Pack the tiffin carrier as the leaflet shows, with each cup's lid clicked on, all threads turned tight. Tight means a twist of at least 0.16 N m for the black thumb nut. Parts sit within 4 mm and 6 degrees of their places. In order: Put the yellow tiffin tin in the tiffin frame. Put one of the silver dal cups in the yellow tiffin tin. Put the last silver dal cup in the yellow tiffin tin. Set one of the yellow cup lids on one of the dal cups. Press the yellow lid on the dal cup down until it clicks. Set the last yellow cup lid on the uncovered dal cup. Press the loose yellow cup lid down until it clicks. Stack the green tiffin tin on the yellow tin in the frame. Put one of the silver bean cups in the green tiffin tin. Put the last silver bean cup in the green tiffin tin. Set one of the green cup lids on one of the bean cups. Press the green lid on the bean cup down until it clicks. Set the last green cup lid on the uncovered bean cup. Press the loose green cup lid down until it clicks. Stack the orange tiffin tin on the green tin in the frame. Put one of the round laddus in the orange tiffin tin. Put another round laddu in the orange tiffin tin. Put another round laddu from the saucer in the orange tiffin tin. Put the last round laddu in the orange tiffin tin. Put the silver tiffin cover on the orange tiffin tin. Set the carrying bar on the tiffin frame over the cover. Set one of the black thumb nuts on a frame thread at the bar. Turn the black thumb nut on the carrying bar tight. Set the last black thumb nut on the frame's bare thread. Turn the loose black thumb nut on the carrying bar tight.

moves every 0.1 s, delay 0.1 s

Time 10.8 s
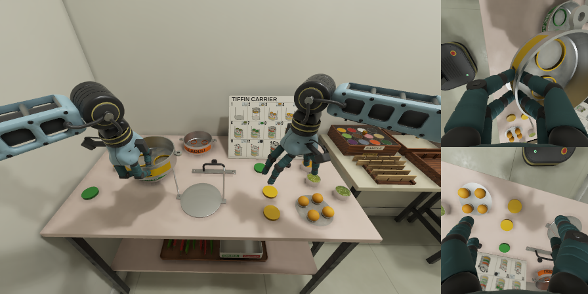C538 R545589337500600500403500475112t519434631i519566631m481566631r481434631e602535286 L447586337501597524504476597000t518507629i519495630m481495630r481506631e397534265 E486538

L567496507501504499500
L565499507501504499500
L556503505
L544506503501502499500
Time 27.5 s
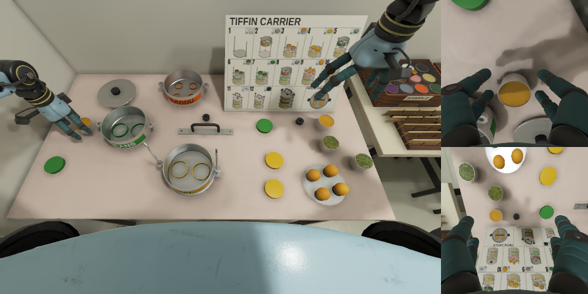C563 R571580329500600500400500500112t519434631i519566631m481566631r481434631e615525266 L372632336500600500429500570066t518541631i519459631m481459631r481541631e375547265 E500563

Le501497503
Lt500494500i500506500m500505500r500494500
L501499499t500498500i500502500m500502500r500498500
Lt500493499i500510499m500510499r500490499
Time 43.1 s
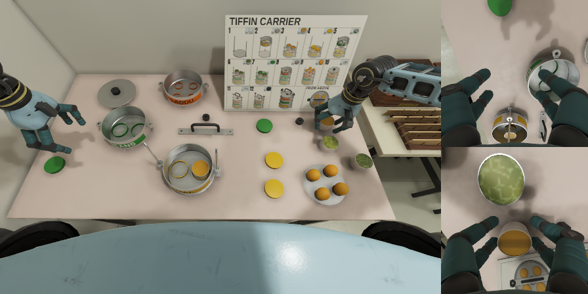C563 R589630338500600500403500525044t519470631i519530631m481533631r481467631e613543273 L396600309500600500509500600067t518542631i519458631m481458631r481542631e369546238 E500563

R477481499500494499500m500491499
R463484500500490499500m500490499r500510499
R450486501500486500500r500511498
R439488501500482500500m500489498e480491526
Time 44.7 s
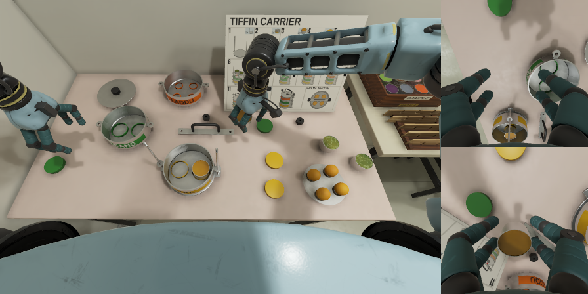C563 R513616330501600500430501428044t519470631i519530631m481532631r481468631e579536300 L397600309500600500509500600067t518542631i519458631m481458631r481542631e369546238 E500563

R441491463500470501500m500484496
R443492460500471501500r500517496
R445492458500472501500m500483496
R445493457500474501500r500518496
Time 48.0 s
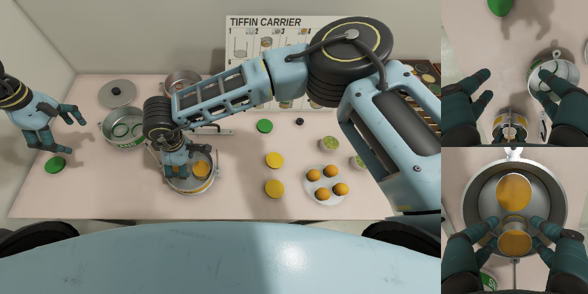C563 R469626299500600500490500400044t519470631i519530631m481532631r481468631e540544303 L397600309500600500509500600067t518542631i519458631m481458631r481542631e369546238 E500563

R501514499
R501509499m500472492
Rt500493500i500506500m500478494r500521494
Rt500488500i500512500m500485496r500515496
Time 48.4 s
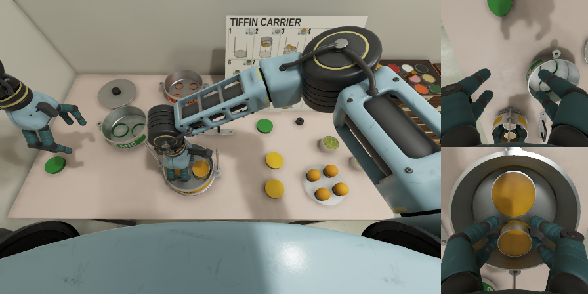C563 R469630299500600500490500400046t519469631i519531631m481532631r481468631e539546303 L397600309500600500509500600067t518542631i519458631m481458631r481542631e369546238 E500563

Rt500489500m500487497r500513497
Rm500489497r500511497
Rm500490498r500509498
Rm500492498r500508498
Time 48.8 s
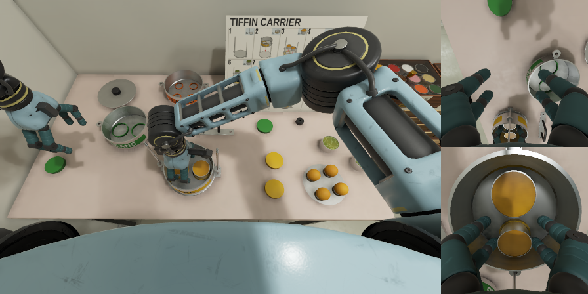C563 R469630299500600500490500400067t519458631i519542631m481533630r481467631e540546303 L397600309500600500509500600067t518542631i519458631m481458631r481542631e369546238 E500563

Rm500494499r500506499
Rm500496499r500504499
Rm500497500r500502500
Rm500499500r500501500
Rm500501500r500499500
Rm500502500r500498500
Rm500503500r500497500
Rm500505500r500495500
Rm500506500r500494500
Rm500506500r500494500
hold
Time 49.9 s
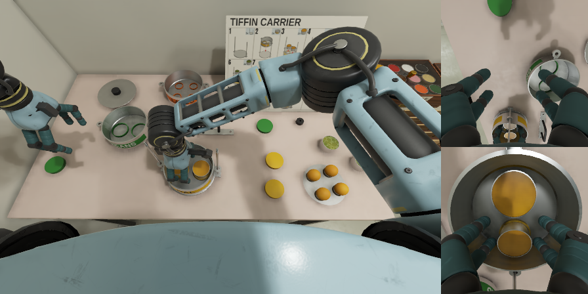C563 R469630299500600500490500400067t519458631i519542631m481539631r481461631e539546303 L397600309500600500509500600067t518542631i519458631m481458631r481542631e369546238 E500563

hold
hold
R501491499
R501481499t500498500i500502500m500502500r500498500
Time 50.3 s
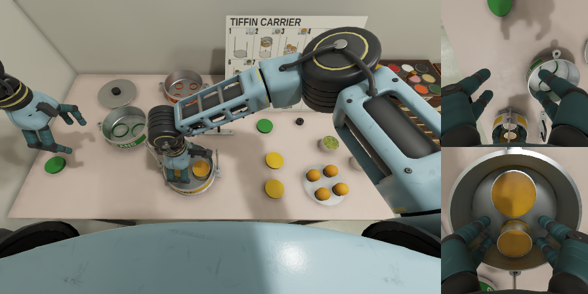C563 R469630299500600500490500400067t519458631i519542631m481542631r481458631e540545303 L397601309500600500509500600067t518542631i519458631m481458631r481542631e369546238 E500563

R502469500500501500500
R505461503
R511458512500502500500
R519461522500502500500
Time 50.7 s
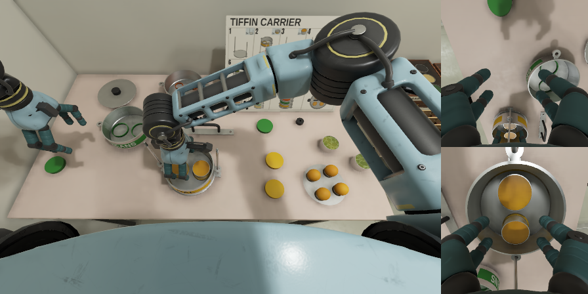C563 R470619300500600500489500401071t519456631i519543631m481543631r481457631e543540303 L397601309500600500509500600067t518542631i519458631m481458631r481542631e369546238 E500563

R529468534500503500500
R538475543500503499500
R544481547500504500500
R549485547500504500500
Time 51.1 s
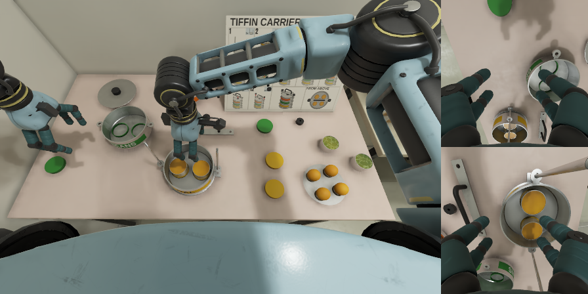C563 R480609313500600500486500401071t519456631i519543631m481543631r481457631e554535304 L397600309500600500509500600067t518542631i519458631m481458631r481542631e369546238 E500563

R553488541500504500500
R558489533500504499500
R563489521500504499500
R567489509500504499500
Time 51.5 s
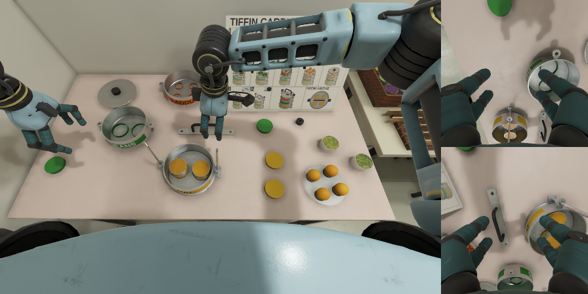C563 R498606325500600500481500402071t519456631i519543631m481543631r481457631e570534302 L397601309500600500509500600067t518542631i519458631m481458631r481542631e369546238 E500563

R568489497500504500500
R568489489e559492473
R564490484500503499500e555493470
R559492483e548495469
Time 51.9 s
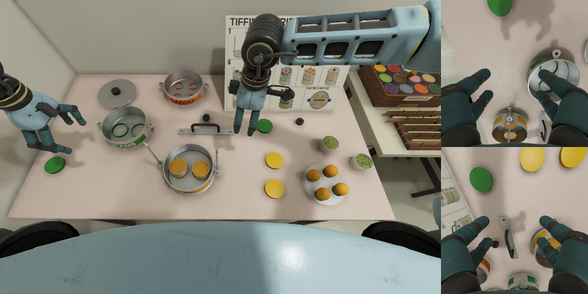C563 R520602323499600500478500403071t519456631i519543631m481543631r481457631e590531294 L397600309500600500509500600067t518542631i519458631m481458631r481542631e369546238 E500563

R547493485500502499500
R536495488
R522497492
hold
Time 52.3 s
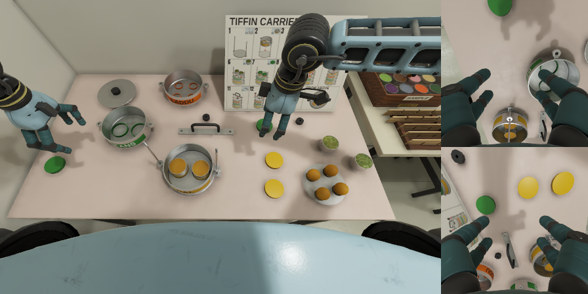C563 R532600320499600501476501403071t519456631i519543631m481543631r481457631e599530287 L397600309500600500509500600067t518542631i519458631m481458631r481542631e369546238 E500563

R504500498
hold
hold
B495500500
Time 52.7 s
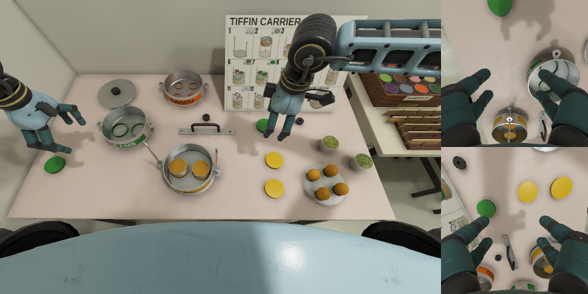C563 R534600319500600500476500403071t519456631i519543631m481543631r481457631e601531286 L397600309500600500509500600067t518542631i519458631m481458631r481542631e369546238 E500563

B483500499
B468500497
B459500496
B460500496
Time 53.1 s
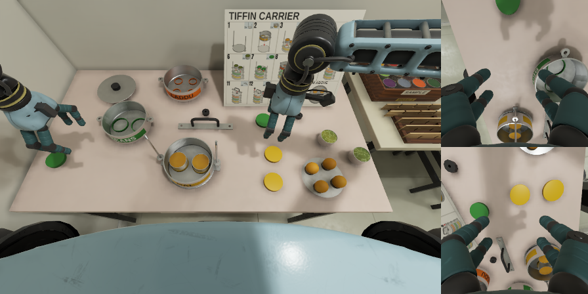C563 R534600318500600500476500403071t519456631i519543631m481543631r481457631e602530284 L397600308500600500509500600067t518542631i519458631m481458631r481542631e369546236 E500563

B471500498
hold
hold
hold
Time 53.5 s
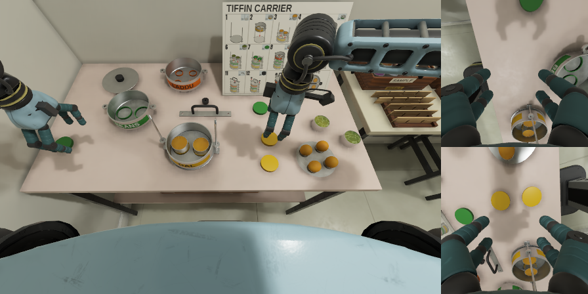C563 R534600320500600501476501403071t519456631i519543631m481543631r481457631e601531287 L397600310500600500509500600067t518542631i519458631m481458631r481542631e369546240 E500563

hold
hold
hold
hold
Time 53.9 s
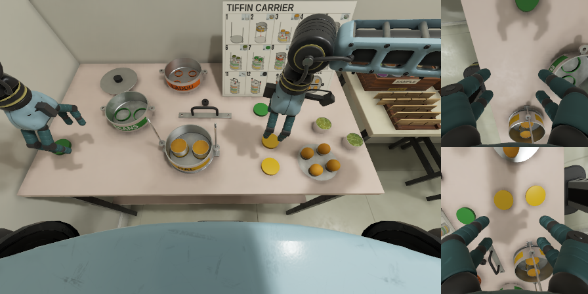C563 R534600319500600501476501403071t519456631i519543631m481543631r481457631e601531286 L397600309500600500509500600067t518542631i519458631m481458631r481542631e369546238 E500563

hold
hold
hold
hold
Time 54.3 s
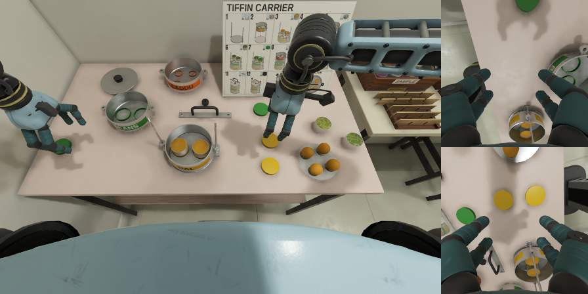C563 R534600319500600500476500403071t519456631i519543631m481543631r481457631e601531285 L397600309500600500509500600067t518542631i519458631m481458631r481542631e369546238 E500563

hold
hold
R505508502
R509517504
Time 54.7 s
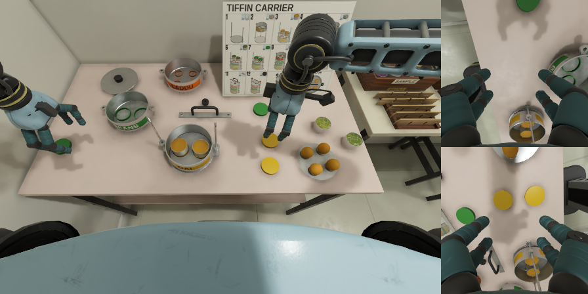C563 R534601319500600500476500403071t519456631i519543631m481543631r481457631e601531286 L397600309500600500509500600067t518542631i519458631m481458631r481542631e369546238 E500563

R516530508
R521540510
R524547512
R524550512
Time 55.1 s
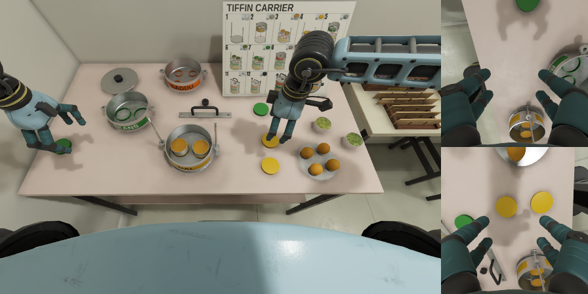C563 R539612323500600500476500403071t519456631i519543631m481543631r481457631e603536285 L397600309500600500509500600067t518542631i519458631m481458631r481542631e369546238 E500563

R519544510
R514535506
R508521503
hold
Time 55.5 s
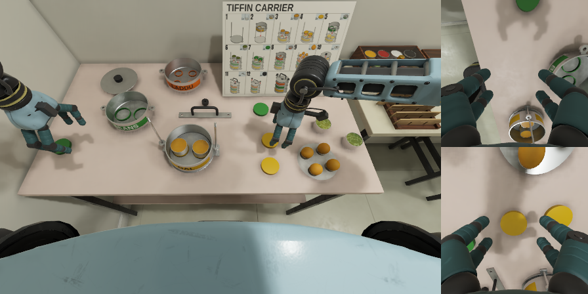C563 R544624325500600500476500403071t519456631i519543631m481543631r481457631e603541285 L397600309500600500509500600067t518542631i519458631m481458631r481542631e369546238 E500563

hold
hold
hold
R501507499
R500515499e496503504
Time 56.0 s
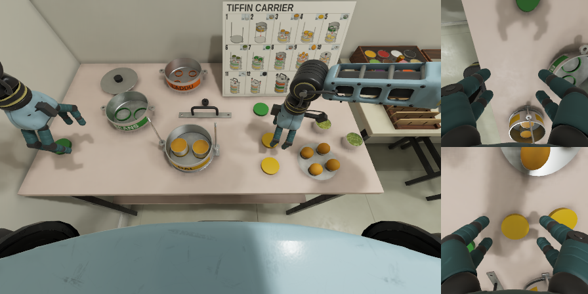C563 R545626326500600500476500403071t519456631i519543631m481543631r481457631e604542285 L397600309500600500509500600067t518542631i519458631m481458631r481542631e369546238 E500563

R500523498500501500500
R500526498
R500524498
R501519499500500500500
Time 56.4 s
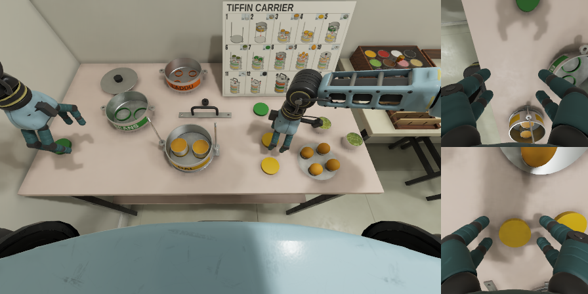C563 R545634325500600500475500403071t519456631i519543631m481543631r481457631e602544287 L397600309500600500509500600067t518542631i519458631m481458631r481542631e369546238 E500563

R501512499
hold
hold
Rt500506500i500493500m500493500r500507500
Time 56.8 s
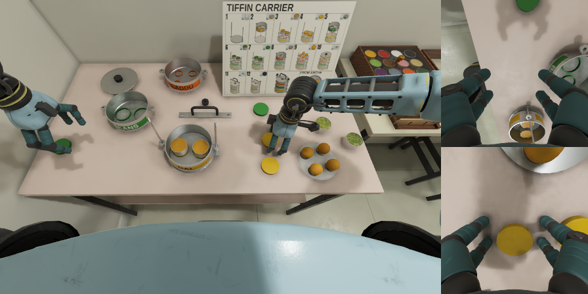C563 R545637325500600500475500403071t519456631i519543631m481543631r481457631e601546288 L397600309500600500509500600067t518542631i519458631m481458631r481542631e369546238 E500563

Rt500512500i500487500m500487500r500513500
Rt500512500m500487500
Rt500504500i500493500m500493500r500507500
Rt500514497i500477495m500475495r500525495
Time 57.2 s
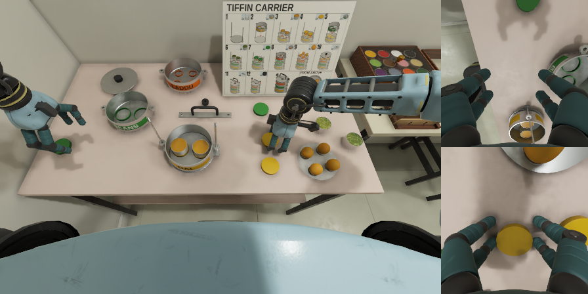C563 R545637325500600500475500403049t519467631i519533631m481535631r481464631e601546288 L397600309500600500509500600067t518542631i519458631m481458631r481542631e369546238 E500563

Rt500526491i500460483m500456482r500545482
Rt500533485i500453472m500445470r500555470
Rt500491503i500515504m500495500r500505500
Rm500495500r500506500
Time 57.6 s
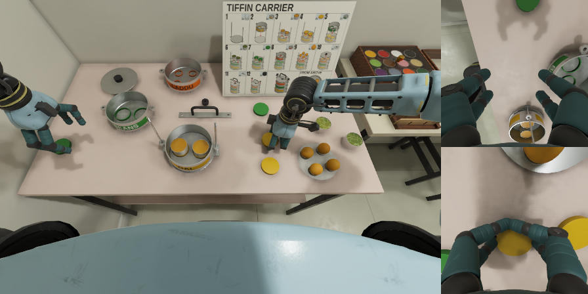C563 R545637325500600500475500403000t519488625i519501620m481534631r481466631e601546288 L397600309500600500509500600067t518542631i519458631m481458631r481542631e369546238 E500563

Rm500494500
Rm500492500r500509500
Rm500490499r500510499
Rm500489499r500511499
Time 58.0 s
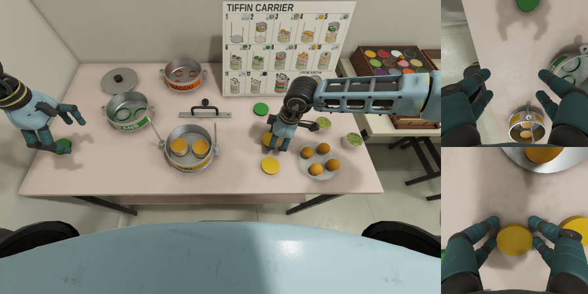C563 R545637325500600500475500403042t519471631i519529631m481535632r481465632e601546288 L397600309500600500509500600067t518542631i519458631m481458631r481542631e369546238 E500563

Rm500488499r500512499
Rm500487499r500513499
Rm500486498r500514498
Rm500485498r500515498
Rm500484497r500516497
Rm500483497r500517497
R501496499m500482497r500518497
R501488499r500519497
R498478501m500481496r500520496
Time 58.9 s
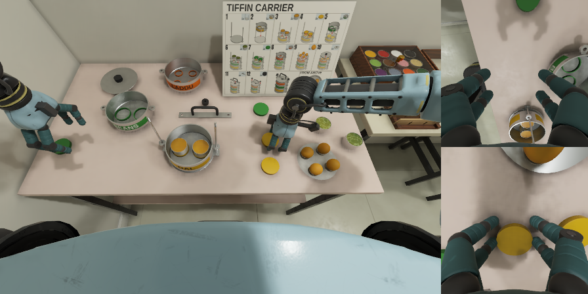C563 R545636325500600500475500403043t519471631i519529631m481535632r481465632e601546288 L397600309500600500509500600067t518542631i519458631m481458631r481542631e369546238 E500563

R494470505m500480496r500521496
R485468513500499500500m500479495r500521495
R473470524m500478495r500522495
R463475534500498500500m500477495r500523495
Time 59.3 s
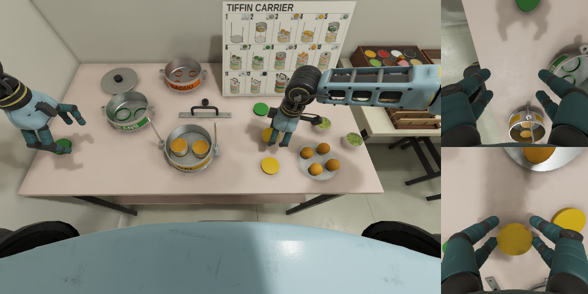C563 R542627328500600500476500403043t519471631i519529631m481534632r481466632e599542289 L397600309500600500509500600067t518542631i519458631m481458631r481542631e369546238 E500563

R455480541500498500500r500524494e453495531
R451485544500497500500m500476494r500525494
R449488545501497500500m500475494r500525493
R447490542501497501500m500474493r500526493
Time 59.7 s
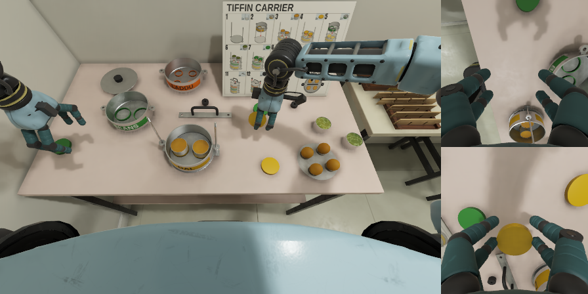C563 R528621341501600499478499402043t519471631i519529631m481534632r481466632e583541299 L397600309500600500509500600067t518542631i519458631m481458631r481542631e369546238 E500563

R445491537501497501500m500473493r500527493
R443492527501497501500m500472492r500528492
R441492515501497500500
R442492500501497500500m500471492r500529492
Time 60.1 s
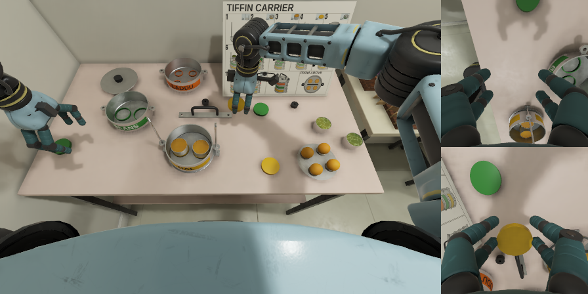C563 R510618353500600499481499402043t519471631i519529631m481534632r481466632e563544304 L397600309500600500509500600067t518542631i519458631m481458631r481542631e369546237 E500563

R443492485501497500500m500470491r500530491
R447492470501497501500m500469491
R451492458501497501500r500531490
R455493450501497501500m500468490r500532490
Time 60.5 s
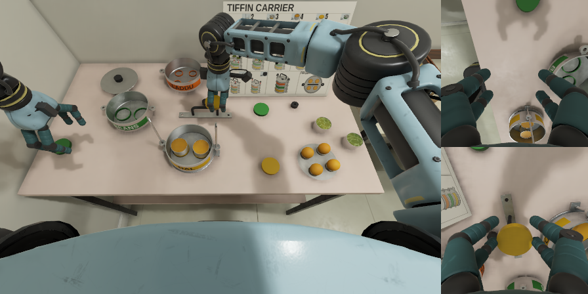C563 R491616348501600499485500401043t519471631i519529631m481534632r481466632e552544304 L397600309500600500509500600067t518542631i519458631m481458631r481542631e369546238 E500563

R458493445501497500500m500467490
R461494444500497500500m500466489r500533489
R463496444r500534489
R468499450499498501500m500465488r500534488
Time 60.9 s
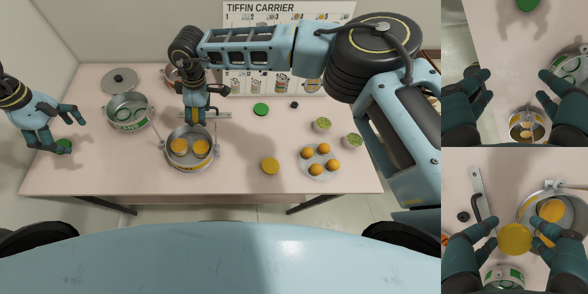C563 R479614333501600501488501401043t519471631i519529631m481534632r481466631e548541304 L397600309500600500509500600067t518542631i519458631m481458631r481542631e369546238 E500563

R473502458m500464488r500535488
R481507470m500464487r500536488
R489512481500499500500m500463487r500536487
R496513490m500462486r500537487
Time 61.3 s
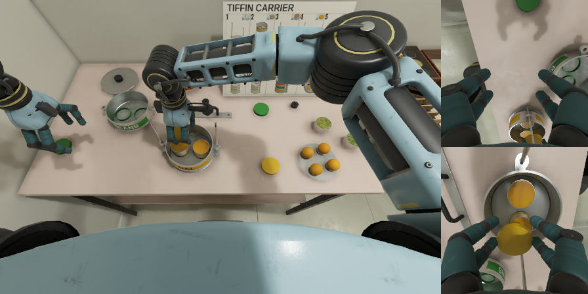C563 R469614319500600500489500401043t519471631i519529631m481534632r481466631e542541303 L397600309500600500509500600067t518542631i519458631m481458631r481542631e369546238 E500563

R499509496r500538486
Rm500461486
R501501499m500461485r500539485
Rm500460485
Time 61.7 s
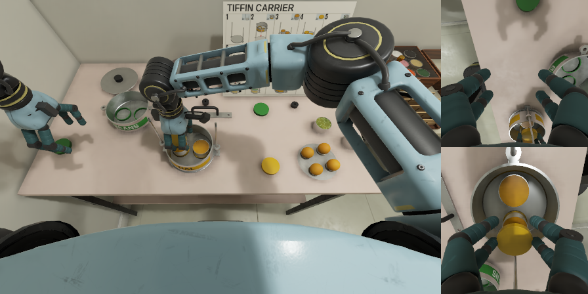C563 R468618317500600500490500400043t519471631i519529631m481534632r481466631e540543303 L397600309500600500509500600067t518542631i519458631m481458631r481542631e369546238 E500563

Rr500540485
R501501499m500459485
R501507499r500541485
R501514499m500458484r500541484
R501519499500500501500
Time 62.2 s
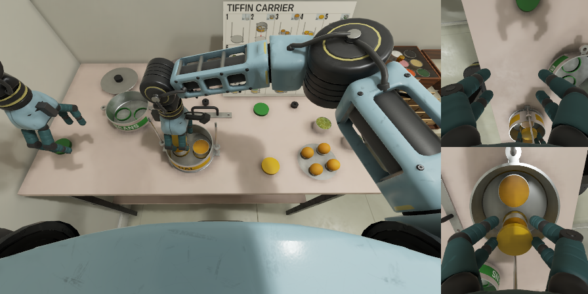C563 R468619317500600500490500400043t519471631i519529631m481534632r481466631e540544303 L397600309500600500509500600067t518542631i519458631m481458631r481542631e369546238 E500563

R501522499m500457484r500542484
R501520499
R501517499
R502513499
